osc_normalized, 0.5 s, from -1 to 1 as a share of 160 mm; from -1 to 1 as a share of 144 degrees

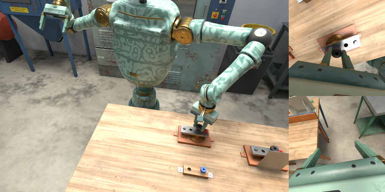R 321 -373 408, 71 19 -68, 33 -94 8, 110. L 298 449 87, 1 0 -100, -30 -95 0, 31. Base. Camera 912 454 750, -68 -34 -65, -46 89 2

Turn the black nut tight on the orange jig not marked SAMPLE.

[0.000, 0.000, 0.000, 0.000, 0.000, 0.000, -1.00, -0.002, 0.001, -0.002, 0.000, -0.002, -0.445, 1.00, 0.000, 0.000, 0.000]
